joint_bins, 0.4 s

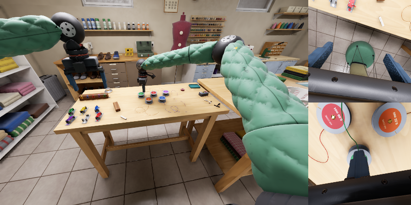R joints 110 26 -120 82 -69 73 -25, 907 -120 63, 0 0 -100, -95 30 0, 0. L joints 112 47 -88 119 111 -98 73, 623 154 271, 0 0 -100, 0 -100 0, 110. Torso joints 543. Camera 149 -20 479, 79 -20 -58, -24 -97 0

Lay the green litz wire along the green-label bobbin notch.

130 128 118 130 131 119 173 0 128 128 128 128 128 128 128 255 128
